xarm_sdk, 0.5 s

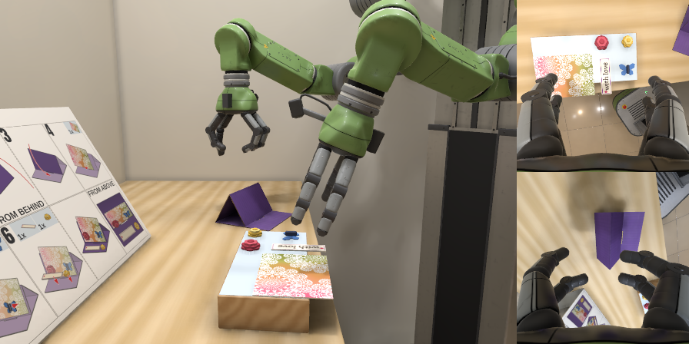R 490 -177 155, 0 0 -100, -64 77 0, 71, tips 18 -57 147, 18 30 130, -18 30 130, -18 -30 130. L 506 186 121, 27 -25 -93, -58 -82 5, 126, tips 18 74 146, 18 -74 147, -18 -74 146, -18 74 147. Base. Camera 807 667 274, -39 -90 -18, -92 40 -1
right.set_servo_cartesian([490.2, -177.0, 155.5, -180.0, 0.2, -140.4])
right.set_gripper_position(477)
right.move_thumb(18.3, -56.9, 146.9)
right.move_index(18.4, 29.8, 130.4)
right.move_middle(-18.4, 29.9, 130.3)
right.move_ring(-18.4, -29.9, 130.4)
left.set_servo_cartesian([505.8, 186.5, 121.5, 176.8, -21.6, -34.0])
left.set_gripper_position(850)
left.move_thumb(18.4, 74.3, 146.4)
left.move_index(18.4, -73.9, 146.6)
left.move_middle(-18.4, -74.4, 146.5)
left.move_ring(-18.4, 73.7, 146.5)
base.move(0.0, 0.0, 0.0)

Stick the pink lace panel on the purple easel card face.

right.set_servo_cartesian([490.1, -176.7, 155.3, -180.0, 0.2, -140.4])
right.set_gripper_position(406)
right.move_thumb(18.3, -50.7, 150.0)
right.move_index(18.4, 16.0, 124.5)
right.move_middle(-18.4, 15.9, 124.4)
right.move_ring(-18.4, -15.9, 124.5)
left.set_servo_cartesian([532.5, 265.9, 103.2, 180.1, -10.5, -29.9])
left.move_thumb(18.4, 74.8, 146.0)
left.move_index(18.4, -73.7, 146.2)
left.move_middle(-18.4, -74.2, 146.0)
left.move_ring(-18.4, 74.7, 146.7)
base.move(-0.1, 0.1, 0.0)
